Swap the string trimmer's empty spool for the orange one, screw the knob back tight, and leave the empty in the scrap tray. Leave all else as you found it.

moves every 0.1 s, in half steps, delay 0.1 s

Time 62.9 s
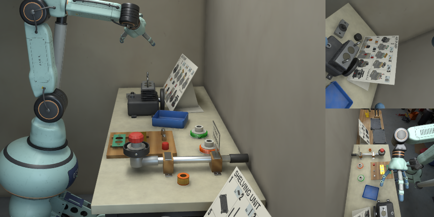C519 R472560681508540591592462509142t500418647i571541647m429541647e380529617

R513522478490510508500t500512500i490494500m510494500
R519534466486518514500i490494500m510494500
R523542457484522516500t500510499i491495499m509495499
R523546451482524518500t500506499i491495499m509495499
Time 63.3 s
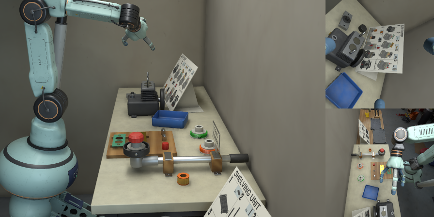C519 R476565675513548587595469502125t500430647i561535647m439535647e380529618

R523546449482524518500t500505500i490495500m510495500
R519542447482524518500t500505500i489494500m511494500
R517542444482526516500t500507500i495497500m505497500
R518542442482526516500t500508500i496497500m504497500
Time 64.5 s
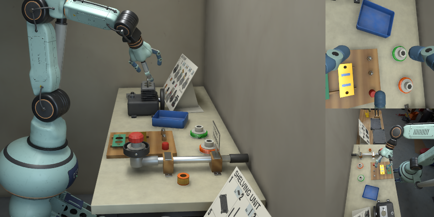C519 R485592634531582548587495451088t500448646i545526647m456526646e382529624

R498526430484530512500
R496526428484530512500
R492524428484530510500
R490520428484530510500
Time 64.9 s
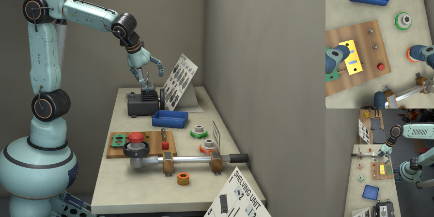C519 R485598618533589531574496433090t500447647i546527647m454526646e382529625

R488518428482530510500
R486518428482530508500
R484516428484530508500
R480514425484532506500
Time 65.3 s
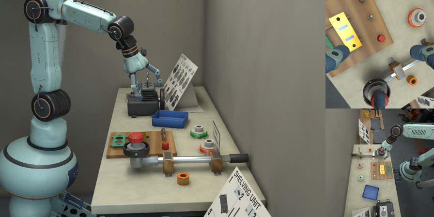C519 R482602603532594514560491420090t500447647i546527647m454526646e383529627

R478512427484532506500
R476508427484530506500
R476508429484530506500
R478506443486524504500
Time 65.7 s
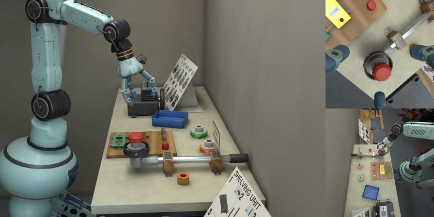C519 R477605586529595496540484410090t500447647i546527647m454526646e383529629

R483502460490516504500
R493500480494510502500
R498500494
hold
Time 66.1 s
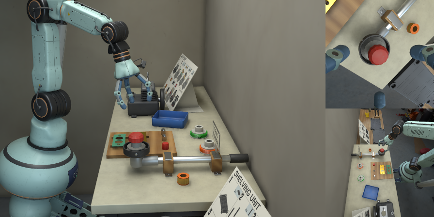C519 R474605576526595485527478406090t500447647i546527647m454526646e384529630

hold
R500504498502504500500t500505500i496497500m505498500
R502510496504508502500
R502518490508516504500t500505500i496498500m504498500
R502524486510524504500t500505500i496498500m504497500
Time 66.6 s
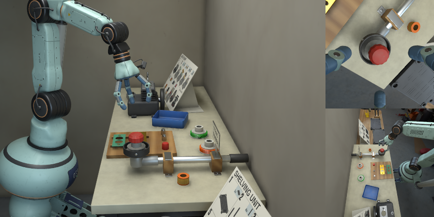C519 R474606576526596485525479406085t500450647i544525647m456525647e385529630

R504528484512530506500t500505500i496498500m504497500
R504532484512532508500t500501500i499499500m501499500
R502534484512532508500t500508498i490494498m510494498
R502532484512532506500t500501500i499499500m501500500
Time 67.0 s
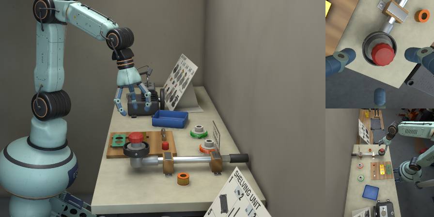C519 R474613573517598489505488401074t500455647i540523647m461522647e393529626

R502530482510532506500t500508499i490495498m510495498
R502532482510532508500t500498501i502502501m497502501
R504532482510532510500
R504530484508532510500
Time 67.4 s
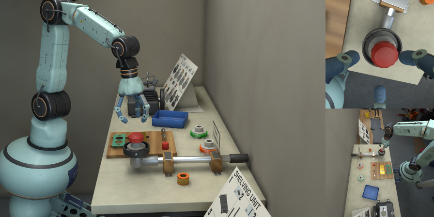C519 R474620569510599495480497402060t500461646i533519646m468519646e401530620

R502530484506530508500t500498500i502501500
R502528486506528508500
R502520490504520506500
R500512494502512504500
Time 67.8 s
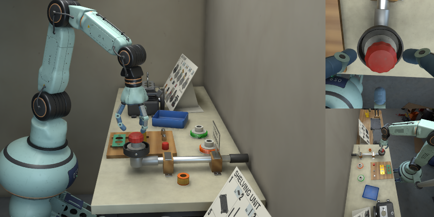C519 R475626566503600498461500408070t500457647i537522647m463522647e409532615

R500504498500506502500
R500502498500502500500
hold
R500500500
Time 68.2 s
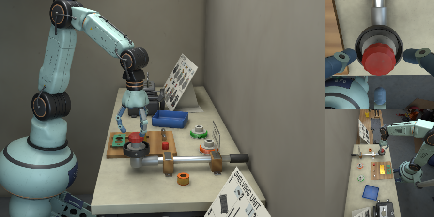C519 R475628565500600500453500412070t500457647i537522647m463522647e411532613

hold
R500508502
R500516502
R500524502
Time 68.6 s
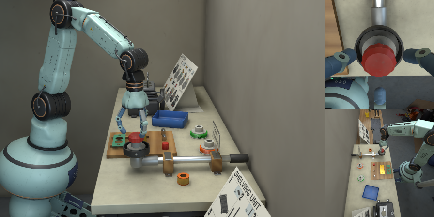C519 R475629565500600500453500412070t500457647i537522647m463522647e411532613

R498526500t500505500i496497500m504497500
R500524500
R500518500t500505500i496497500m504497500
R500510500t500505500i496497500m505497500
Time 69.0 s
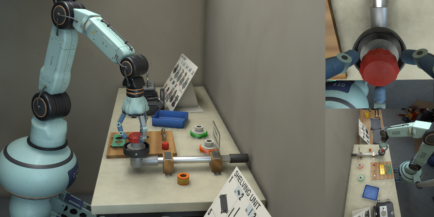C519 R475635565500600500453500412062t500461647i534520647m466519647e412533612

Rt500505500i495498500m505498500
R500500500500498500500t500505500i495498500m505498500
R500500500500496500500t500505500i495498500m501500500
R500500500500482500500t500500499i496497500
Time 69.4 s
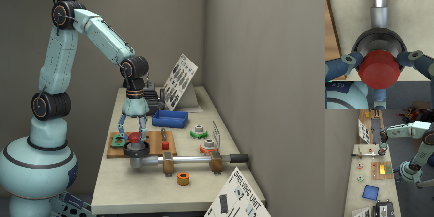C519 R475635565500600500453500412053t500466647i529517647m470518647e413533612

R500500500500464500500t500506499i493496498m508495498
R500500500500444500500t500519493i478487490m525486489
R500500500500428500500t500531487i466480479m537479479
R500500500500416500500t500534483i463477474m540478474
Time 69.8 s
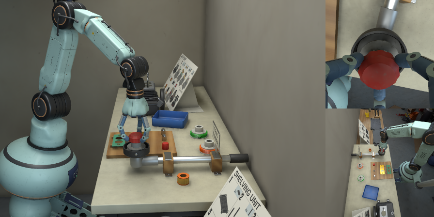C519 R475636565500600500485500401048t500468646i526516646m471516646e413533612

R500498500500402500500t500533484
R500498498500398500500
R500498498500398500500t500532484i464477475
R500498498500398500500
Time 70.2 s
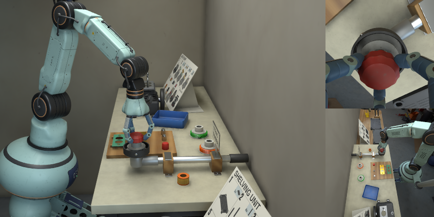C519 R475636565500600500555500416046t500469646i525516646m472516646e413533612

R500498498500400500500
R500498498500400500500
R500498496500398500500
R502498496500398500500
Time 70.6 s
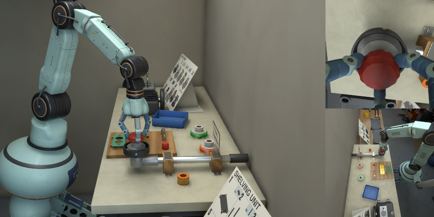C519 R475636565500600500598500478046t500469646i526515646m473516646e413533612

R502498496500398500500m537478475
R502498498500398500500
R502498498500398500500
R502498496500398498500
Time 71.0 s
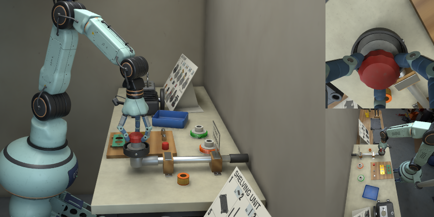C519 R475636565500600500585501553046t500469646i526515646m473516646e413533612

R502498496500398498500
R504496498500400500500
R504496498500398500500
R504496498500398500500
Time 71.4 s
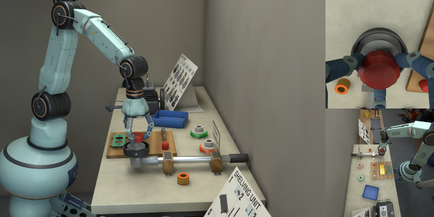C519 R474635565500600500524500597046t500469646i526515646m473516646e413533612

R504494498500398500500
R504494498500398500500
R504494500500406498500
R504494500500440498500m537476475
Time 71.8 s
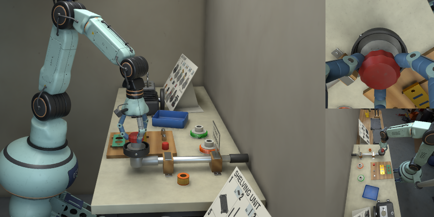C519 R474635565499600500458500591046t500469646i526515646m473516646e413533612

hold
hold
R504494500500500500500
hold
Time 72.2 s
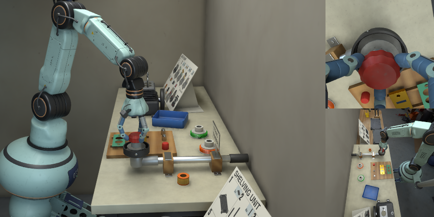C519 R475635565500600500435500576046t500469646i526515646m473516646e413533612

Rt500525489i471482483m529481484
R504494500500504500500t500509497i489493496m511493496
R504494500500508500500t500499500i501500500m499500500
R502494500500512498500t500497500i502501500m498501500
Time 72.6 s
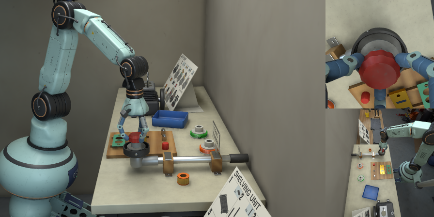C519 R475635565499600500436500577048t500468646i527516647m472517646e413533612

R502496500500522498500t500495500i503502500m496501500
R502498500500558500500t500493500i505504500m494502500
R500500500500592500500t500495500i506504499
R500500500500606500500i504502499m497501500
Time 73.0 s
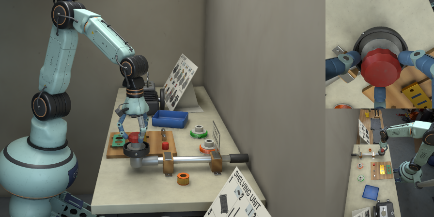C519 R475635565500600500464500593060t500462646i533519647m467519646e413533612

R500500500500608500500i501500500
R500502500500606502500
R500502500500608502500
R500500500500608500500
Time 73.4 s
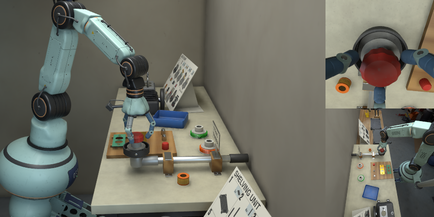C519 R475635565500600500543500590064t500460646i535520646m465520646e413533612

R500500500500608500500
R500500500500608500500
R500500500500610500500
R500500500500606500500
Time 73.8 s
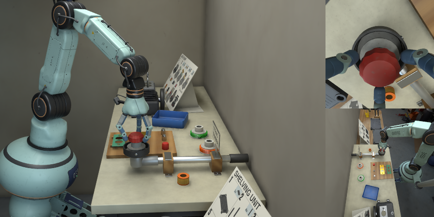C519 R475635565500600500596500529064t500460646i535520647m465520646e413533612

R500500500500606500500
R500500500500608500500
R500500500498606500500
R500500500498610500500
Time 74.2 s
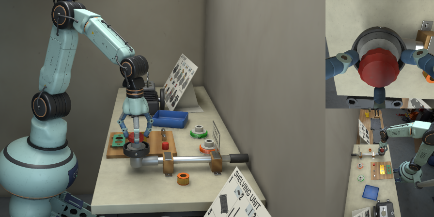C519 R475635565500600500586500450064t500460646i535520647m465520646e413533612

R500500500500608500500
R500500500500606500500
R500500500500608500500
R500500500500608500500
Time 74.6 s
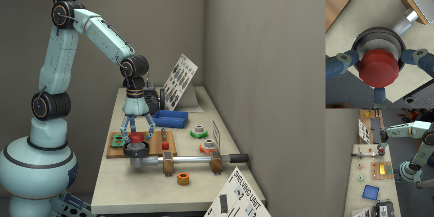C519 R475635565500600499522500402064t500460646i535520647m465520646e413533612

R500500500500608500500
R500500500500608500500
R500500500500608500500
R500500500498608500500
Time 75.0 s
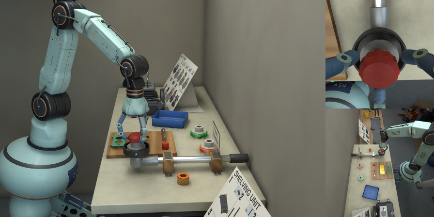C519 R475635565500600500443500418064t500460646i535520647m465520646e413533612

R500500500498608500500
R500500500500606500500
R500500500500606500500t500504500i496498500m504498500
R500500500500606500500
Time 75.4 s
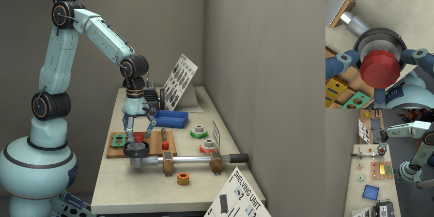C519 R475635565500600500401500486063t500461646i534520647m465520646e413533612

R500500500500600500500t500504500i496497500m504498500
R500500500500564500500t500504500i496497500m504498500
Rt500504500i496497500m504498500
Rt500504501i499500500m499500500
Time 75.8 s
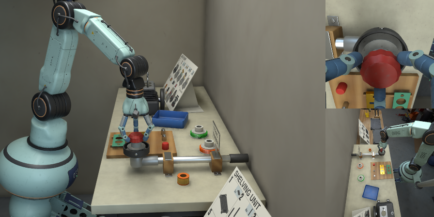C519 R475635565500600500409500542054t500465646i530517647m469518647e413533612

Rt500504501i500501500m499500500
R500502500500492500500t500506498i489495497m511494497
R500502500500454500500t500518492i473485487m527485488
R498500502500412500500t500529485i462477476m538478477
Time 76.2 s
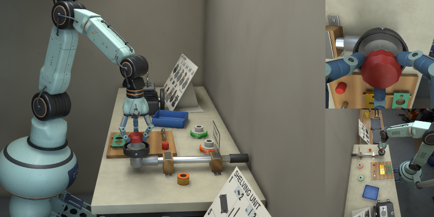C519 R475635565500600500409500541051t500469647i529517647m470517647e413533612

R500500500500394500500t500531484i461477474m540478474
R500498500500392500500t500530485m540480476
R498498500500390500500m540481475
R498498498500390500500
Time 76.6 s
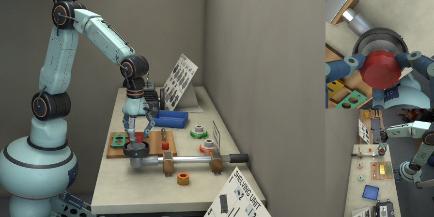C519 R475635565500600500409500459047t500470645i527516646m471514646e413533612

R498498498500392500500m541482475
R500498498500390500500
R500498498500390500500
R500498496500390498500i463477475m541483475
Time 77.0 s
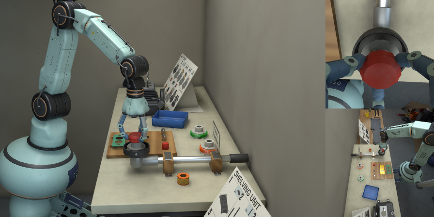C519 R475635566500600500469499405047t500470646i527516646m471514646e413533612

R500498496502390498500
R502498496500392500500
R502498496500390500500
R502498496500392500500
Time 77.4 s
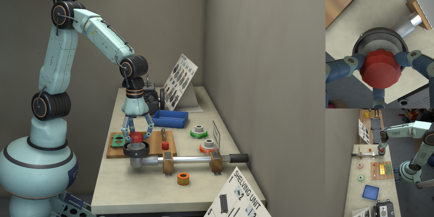C519 R474635566500600500549500413047t500470646i528515646m471515646e412533612

R504498496500390500500
R504498498500388500500m540483476
R504498498500392500500
R504498498500390500500
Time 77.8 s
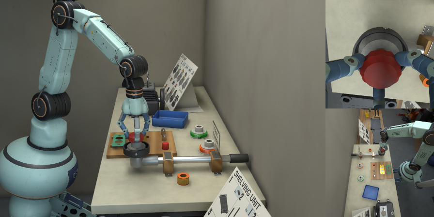C519 R474635565500600500598500479047t500470646i528514646m472515646e412533612

R504498498500392500500
R504498500500392500500
R504498500502390500500
R504498500502390500500
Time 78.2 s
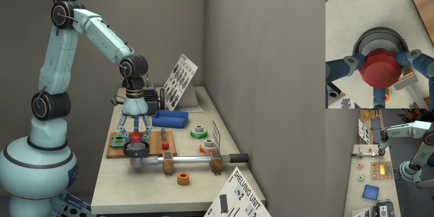C519 R474635565500600499587500549047t500470646i529514646m472515646e412533612

R504498502500392498500
R502496502500392498500
R502496502500390500500m539483477
R502496502500390500500
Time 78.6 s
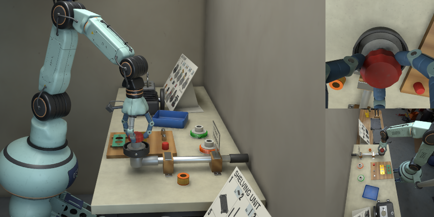C519 R475635565500600500522500597047t500470646i529514646m473515646e412533612

R500494502500390500500
R500494502500396500500
R500494502500438500500
R500494500500478500500
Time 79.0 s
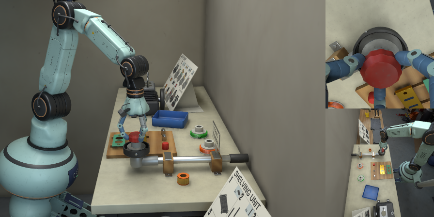C519 R475635565500600500440500580047t500470646i529514646m473516646e413533612

Ri460479474
hold
Rt500523490i468483483m531485485
R498494500500502500500t500508497i488494496m512495496
R498494500500504500500t500499500i501500500m499500500
